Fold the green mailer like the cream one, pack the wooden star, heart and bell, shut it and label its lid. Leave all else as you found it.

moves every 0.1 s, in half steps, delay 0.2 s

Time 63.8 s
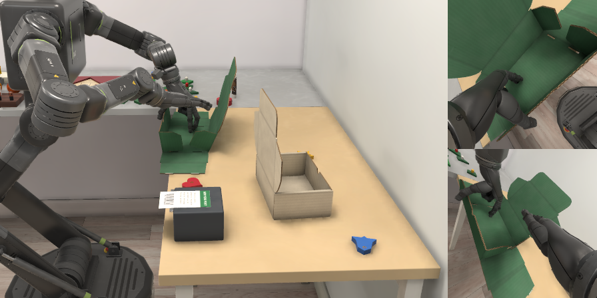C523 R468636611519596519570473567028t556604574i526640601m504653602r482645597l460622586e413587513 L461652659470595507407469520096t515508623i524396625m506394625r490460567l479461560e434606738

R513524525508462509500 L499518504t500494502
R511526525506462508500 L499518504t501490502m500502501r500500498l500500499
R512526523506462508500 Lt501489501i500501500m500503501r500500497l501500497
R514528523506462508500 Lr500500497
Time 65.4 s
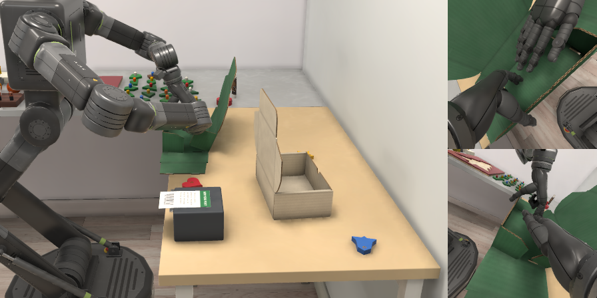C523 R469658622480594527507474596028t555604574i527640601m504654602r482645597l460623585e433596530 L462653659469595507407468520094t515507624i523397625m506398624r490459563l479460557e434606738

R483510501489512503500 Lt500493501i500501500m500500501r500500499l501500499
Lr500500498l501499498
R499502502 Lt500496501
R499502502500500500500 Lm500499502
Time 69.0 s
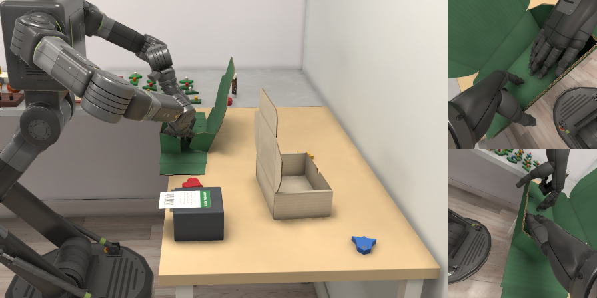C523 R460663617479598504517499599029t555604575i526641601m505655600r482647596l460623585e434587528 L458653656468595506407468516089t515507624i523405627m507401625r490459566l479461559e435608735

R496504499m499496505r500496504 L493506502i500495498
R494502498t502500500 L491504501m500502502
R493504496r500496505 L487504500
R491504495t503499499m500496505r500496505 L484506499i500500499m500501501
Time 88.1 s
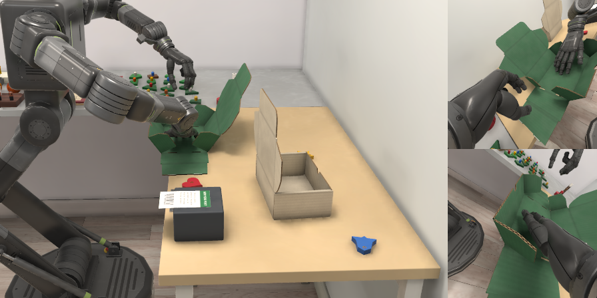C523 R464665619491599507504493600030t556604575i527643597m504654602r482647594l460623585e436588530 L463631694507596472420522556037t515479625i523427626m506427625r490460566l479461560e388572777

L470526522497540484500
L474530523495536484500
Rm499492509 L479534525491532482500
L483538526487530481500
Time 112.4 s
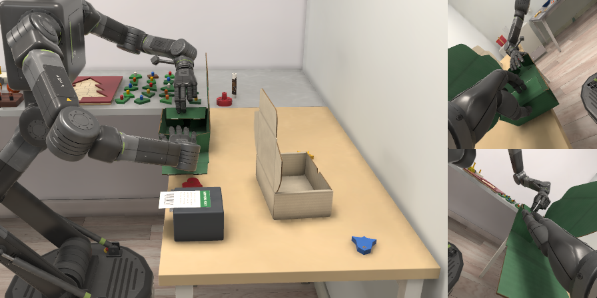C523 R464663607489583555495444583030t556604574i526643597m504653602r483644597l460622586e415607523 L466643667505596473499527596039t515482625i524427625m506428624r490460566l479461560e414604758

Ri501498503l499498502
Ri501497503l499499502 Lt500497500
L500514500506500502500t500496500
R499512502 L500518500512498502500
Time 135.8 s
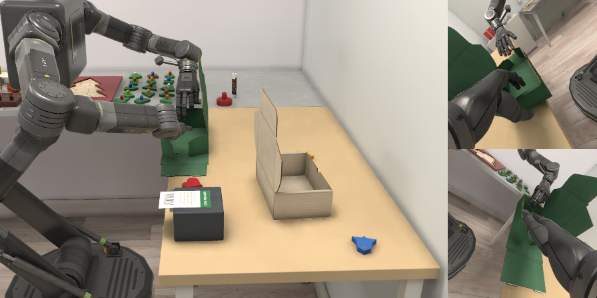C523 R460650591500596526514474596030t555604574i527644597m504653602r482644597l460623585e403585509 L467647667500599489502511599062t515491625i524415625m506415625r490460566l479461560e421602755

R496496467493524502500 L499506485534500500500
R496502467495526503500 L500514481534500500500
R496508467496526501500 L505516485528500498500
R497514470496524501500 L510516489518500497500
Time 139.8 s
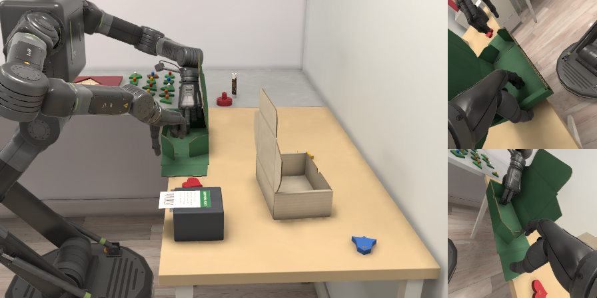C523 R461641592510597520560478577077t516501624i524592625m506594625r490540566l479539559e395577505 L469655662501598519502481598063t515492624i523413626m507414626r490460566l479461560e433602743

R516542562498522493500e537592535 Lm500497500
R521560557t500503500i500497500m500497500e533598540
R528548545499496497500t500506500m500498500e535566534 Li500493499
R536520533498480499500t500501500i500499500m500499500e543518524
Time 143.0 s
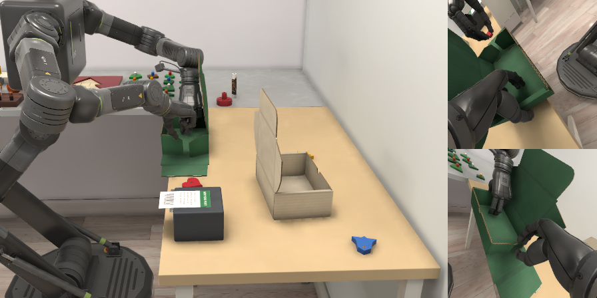C523 R468639602508596526574477564020t515530624i524565626m506565625r490540566l479539559e405585509 L470655662501598519501481598063t515492624i524414625m506414625r490460566l479461560e433602743

R516518488506540514500
R521526500506534514500
R517518506504522508500
hold
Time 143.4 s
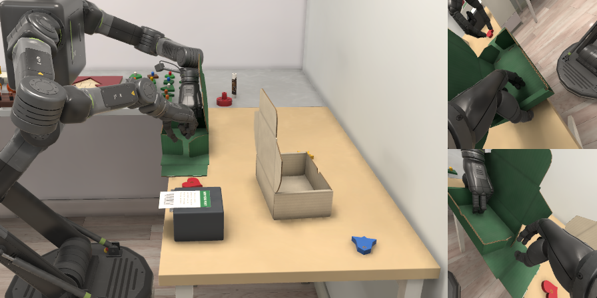C523 R470640599506596528588482545021t515529624i524564626m506565625r490540566l478539560e403585509 L470655662501598519502481598063t515492624i524415626m506414626r490460566l479461560e433602743

R501500503500502500500
Lt500499500m500501500
R501500503
R508506502501510504500
R516512503501524509500 Li499495499
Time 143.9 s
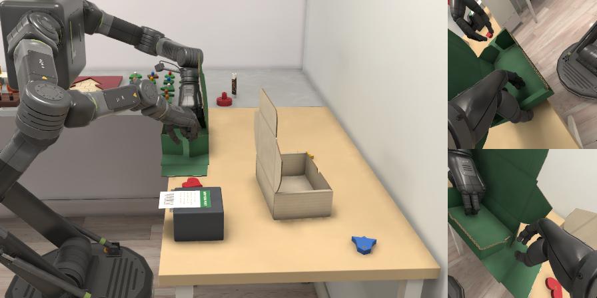C523 R471642599506596529591483538021t515529624i524564626m506565625r490540566l478539560e404588510 L469655662501598518502482598062t515492624i524415626m506415626r490460566l479461560e433602743

R520518502503536511500 Lt501499500
R522522503503540511500 Lm501500500
R523536507503540509500e525542527 Li500495500
R522554516503536509500 Lt500500501
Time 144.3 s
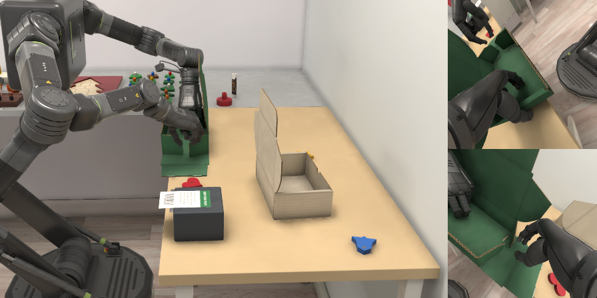C523 R474645599505596529597488520021t515529624i524564626m506565625r490540566l478539560e407594513 L469655662501598519502481598062t515491624i523414625m506415625r490460566l479461560e433602743

R506550527502524501500
R484530537501512492500
R470510547500504481500 Li500496501m500500501
R473502557500500475500 Lt501500500i500501501m500501501
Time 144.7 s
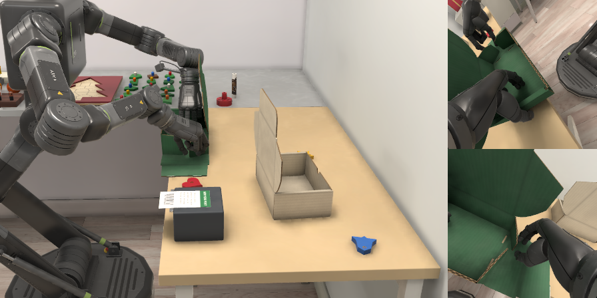C523 R476653603508595529600491503021t515529624i524564626m506565625r490540566l478539560e410601517 L470655662501598519502481598063t515492625i524414625m507415625r490460566l479461560e433602743

R487502561501500471500 Lt500496499i500504500m500503500r500500499l500500499
R500502559501500471500 Lt501490499i500507500m500506499r500500497l500500497
R508502555501500471500 Lt500489499i499507500l501500497
R516500549499500470500e504546541 Lt500495500i500505500m500502500r500500497
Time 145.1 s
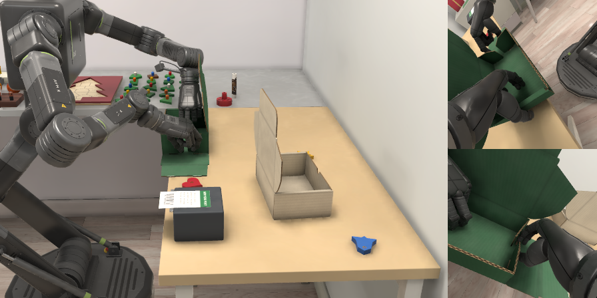C523 R473654612523593530597475502021t515529624i524564626m506565625r490540566l478539560e409611523 L470655662501598519502481598061t515491624i524415625m507416625r490460566l479461559e433602743

R522500543500500473500 Lt500500501i500504500m500498500r500500497l501499497
R526498536499500477500i500501500 Lt500503501i500503501m500497501
R511488512501500492500 Lt500503500m500497500r500499497
R490470486499500508500t501500501 Lt500502500i500502501r500499499l500499500
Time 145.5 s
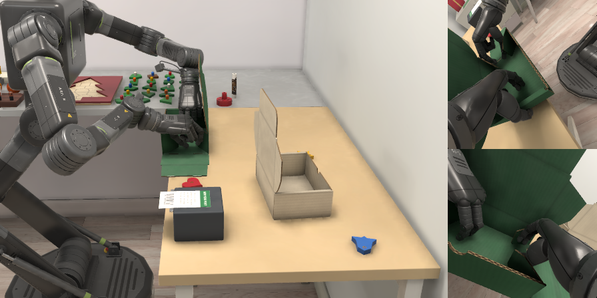C523 R477654622541586530590457502021t515529624i524564626m506564625r490540566l478539560e409621532 L470655662500598518501482598059t515490625i524415625m507418625r490460561l479460555e433602743

R483452461499500523500 Lt500502500m500498500r500499500l500500501
R488444452499500529500t501501500 Lr500500502l500500502
R493440451499500523500 Lt500501500r500500502
R489440456e502436454 Lr500500502l500501502
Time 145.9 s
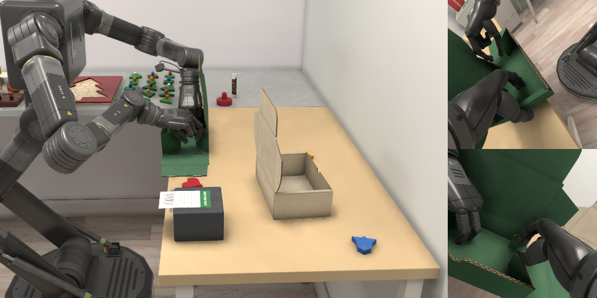C523 R475647617532590530594466502021t515529625i523565626m506565625r490540566l478539560e411615527 L469655662500598518501482598063t515493625i524415625m507416625r490459561l479460555e433602743

R484438465494498506500t500494500i500505500m500506500 Lt500498500i500502500
R483436474485496508500t500488500i500511500m500511500 Lm500501500
R485448482475494511500t500485500i500514500m500514500 Lt500497500i500503500m500502500r500500499l500499499
R489470488470492514500 Lt500498500m500501500
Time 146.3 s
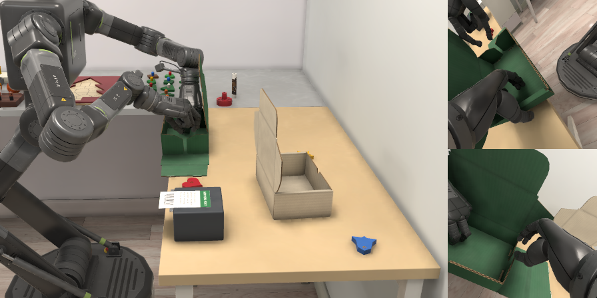C523 R472635609526593527596472504031t515524625i524570626m506571625r490540566l478539560e412604520 L469655662500598519501481598063t515493624i524416625m507416625r490459563l479461557e433602743

R492488491466492514500 Lt500499500
R496494492465492516500 Lr500500501l501500501
R510496495473494512500 Li500502500
R528496498
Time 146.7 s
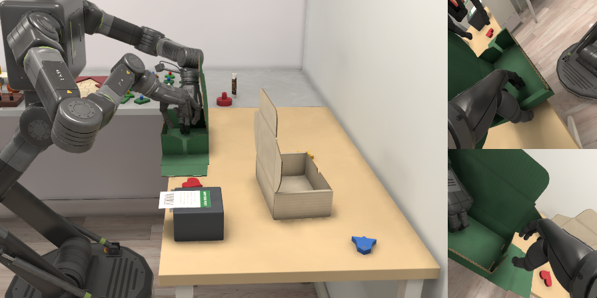C523 R470631606518598510597481512051t515514625i524580626m506580626r490540566l478539560e418601521 L469655662500598518501481598062t515493624i524416625m507417625r490459562l478460556e433602743

R550498501 Lt500501500i500502501r500500501l500501501
R563498501
R558498502
R539498502 Lm500499500r500500501l500500501
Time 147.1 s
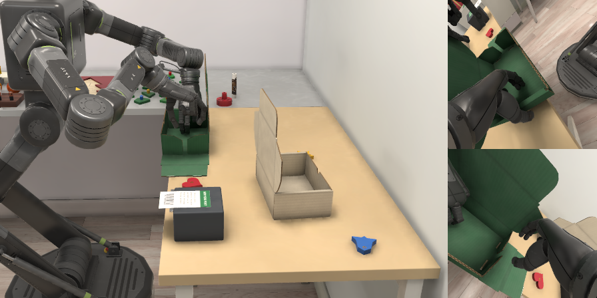C523 R475631605513599502598486516051t515514625i524580626m506580625r490540566l478539560e424600525 L469655662500598519501481598062t515493624i524415625m507417625r490459564l479461558e433602743

R504498501 Lt500499500
R470498501e492494491
R447500502m500502500
R438500503
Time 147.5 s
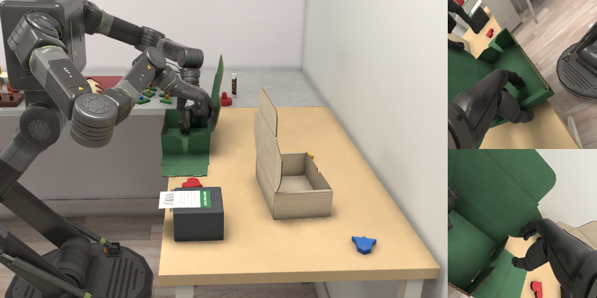C523 R480631606514599502598486516051t515514625i524580626m506580625r490540566l478539560e426600527 L470655662500598518501482598063t515494624i524416625m507416625r490459565l479461559e433602743

R450500505
hold
hold
Rm500499500
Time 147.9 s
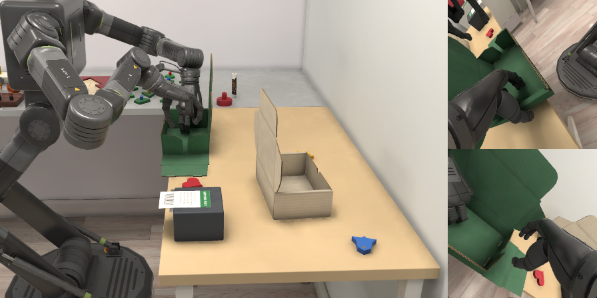C523 R470631606514599502598486516052t515513625i524580626m506581625r490540566l478539560e423600524 L469655662500598518501482598063t515494624i524416625m507416625r490459565l479461559e433602743

hold
R499500502500496500500t500504500i500496500m500496500
R497506503501482498500t500510500i500495500m500491500
R494512504501468496500t500505500i500495500m500495500
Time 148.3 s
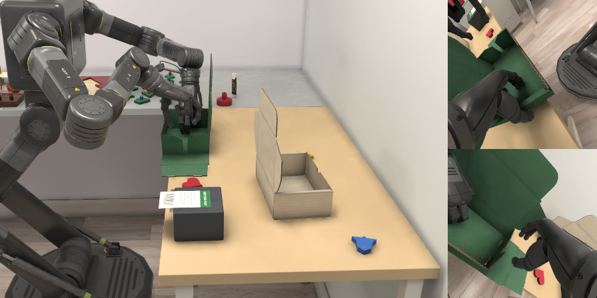C523 R470631606514599502598486516050t515514625i524579626m506579625r490540566l478539560e423600524 L470655662500598518501482598063t515494624i524416625m507416625r490459565l479461559e433602743

R492516504504460495500t500504500i500494500m500495500
R492516506504458495500t500501500i500497500m500499500
R494516506504458495500t500509498i500496499m500495498r500500499l500500499
R494516506503456497500t500502500i500498500m500498500r500500501l501500500
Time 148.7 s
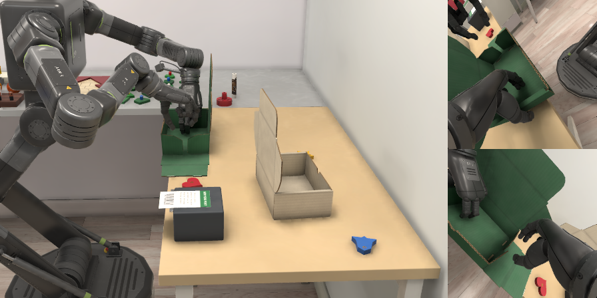C523 R469634607515599507591483538037t515521625i524572626m506572625r490540566l478539560e416597518 L470655662500598518501482598063t515494624i524416625m507416625r490459565l479461559e433602743

R494516506503458497500t500506499i500496499m500497499r500500499
R494516504504458495500t499497501i500501500m500501501r500500501
R494518506504458495500t500499500i500501500
R494526506504460495500i500501501m500501501
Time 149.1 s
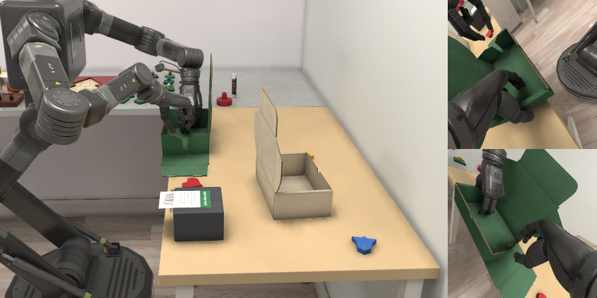C523 R468637608515598513577480561028t515526624i523569625m506569625r490540566l479539559e411593514 L470655662500598518501482598063t515494624i524416625m507416625r490459565l479461559e433602743

R496546511504464495500
R500562515503466497500t500502500i500497500m500497500
R506554521502472501500t500504499m500497499r500500499
R515532526503476503500t500499501m500499500e538498519
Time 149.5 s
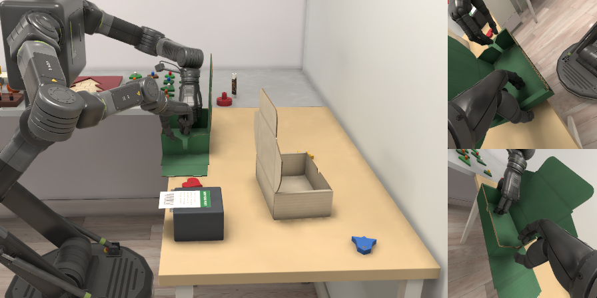C523 R467643609515597518561476576031t515524624i524570626m506570626r490540566l479539560e410591513 L469655662500598518501482598063t515494624i524416625m507416625r490459565l479461559e433602743

R520516530503478505500t500501500i500498500m500499500e546494521
R518514529503478505500t500508499i500495499m500496499r500500498l500500498
R509512532504478508500t501514496i499493498m500493497r500500497l500500497
R502510534504478508500t500499500i500502500m500501500r500500501l500500501
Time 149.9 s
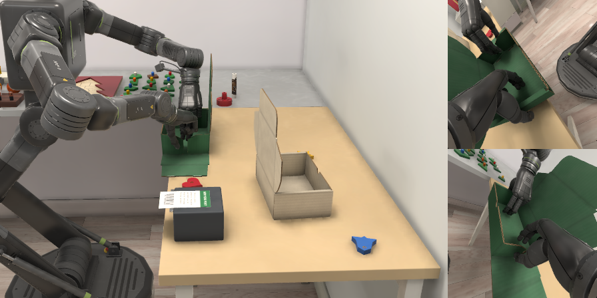C523 R469650614509597522548476584027t515525624i524567625m506568625r490540566l479539559e416591516 L470655662500598518501482598063t515494624i524416625m507416625r490459565l479461559e433602743

R497508537504478508500l500500502
R493510535504478508500t499491503m500504502
R487506534504478508500t500494502
R482506530502478507500
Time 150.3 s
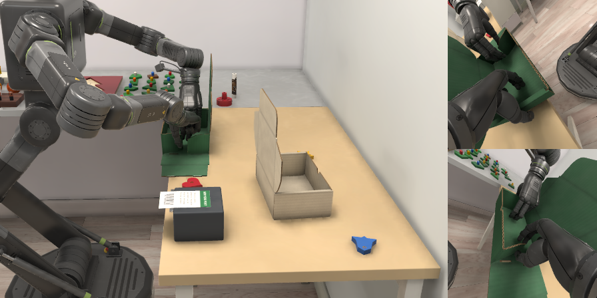C523 R469652621500597526535476590026t515526624i524567625m506567625r490540566l479539560e424593522 L470655662500598518501482598063t515494624i524416625m507416625r490459565l479461559e433602743

R480504529502478507500
R476506530501478509500t501500500
R467504529501478509500t501501499
R462502526501478509500t501502499
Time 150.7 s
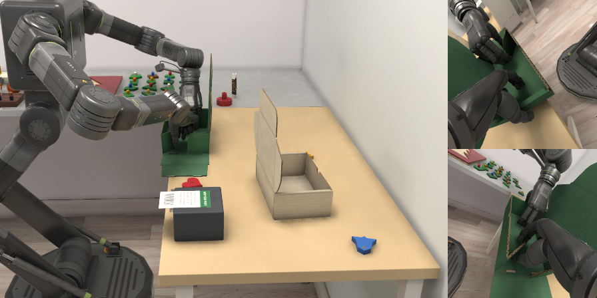C523 R465653626492596527523476594030t514523625i524568625m506568625r490540566l479539560e428596526 L470655662500598518501482598063t515494624i524416625m507416625r490459565l479461559e433602743

R472500516
R489498507501496503500t501503500
R518496491499510497500t501503500
R538492479498520493500
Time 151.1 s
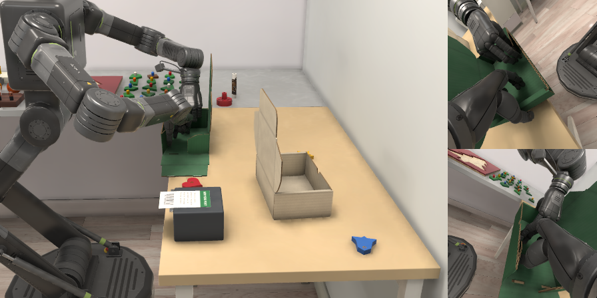C523 R459654630485595526515476596028t515524625i524568625m506568625r490540566l479539560e429598528 L470655662500598518501482598063t515494624i524416625m507416625r490459565l479461559e433602743

R541486471497524491500t501502499
R530482472499524491500
R522480471499524491500
R519476466497526491500e479468472
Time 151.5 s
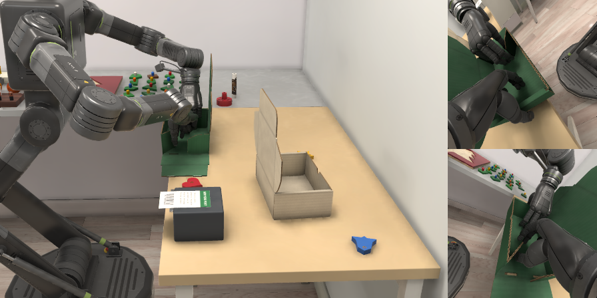C523 R465652626492596526525476594026t515527624i524568625m506568625r490540566l479539560e428596526 L470655662500598518501482598063t515494624i524416625m507416625r490459565l479461559e433602743

R514462456495530488500t500500501
R508450448495532488500t500494501i500505500m500505500 L498514508
R500448448499520491500 L498510506
R490460446502506494500t500495500i500504500 L497506501
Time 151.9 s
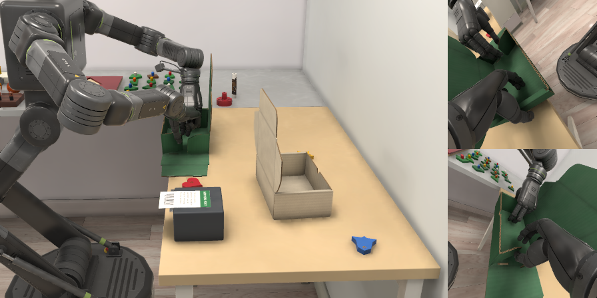C523 R469646617505597525542475588028t515526624i524569625m506569625r490540566l479539560e421588518 L470655662500598518501482598063t515494624i524416625m507416625r490459565l479461559e433602743

R481484435508494496500 L493506502
R476504419513488494500 L487506502
R472520409515486492500e410494465 L484506503
R473526407516488490500e412500472 L482506503
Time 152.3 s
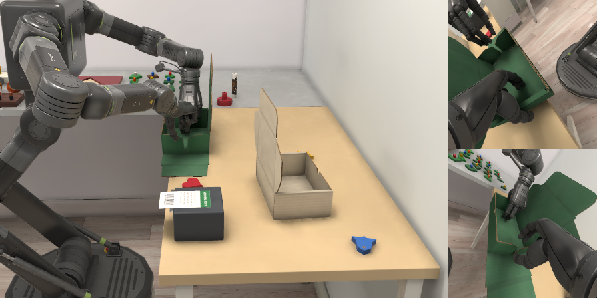C523 R467641607509596527542472586037t515521625i524573625m506573625r490540566l479539560e413583512 L469655662500598519501481598063t515494624i523416625m507416625r490459565l479461559e433602742

R469530406516486490500 L487510502
R472530405516486490500 L491514503
R471530402516484490500 L494516504
R474528410516486490500
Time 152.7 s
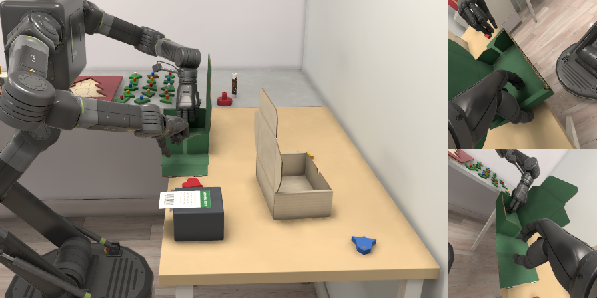C523 R462646589511592538533461586037t515521625i524573625m506573625r490540566l479539560e397582506 L467655661501598519501481598063t515495624i523417625m507416625r490459565l479461559e433602743

R484518440511490491500
R493508475
hold
hold
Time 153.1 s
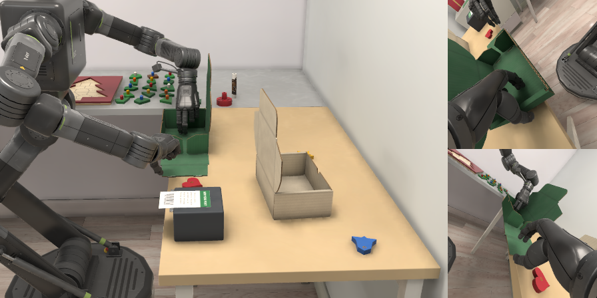C523 R458650574513587547524452584037t515521625i524573625m506573625r490540566l479539560e390579505 L467655661501598519501481598064t515495624i523417625m507416625r490459565l479461559e432602743

hold
R499498502
R501504503502500501500
R506530502511498497500
R511560506523494495500e510584520
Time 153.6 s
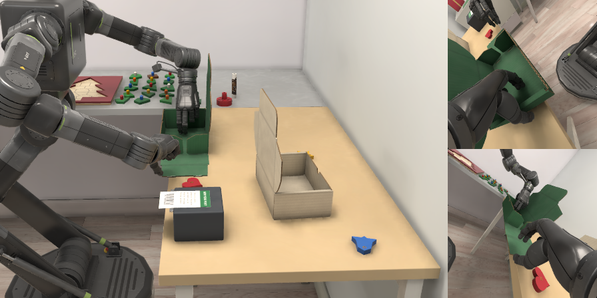C523 R458650574513587547523452584037t515521625i524573625m506573625r490540566l479539560e390579505 L467655661501598519501481598064t515495624i523417625m507416625r490459565l479461559e432602743

R510558522521496494500e503594524
R505530544e493574521
R503492543503498499500e493528508
R503468530e493508502
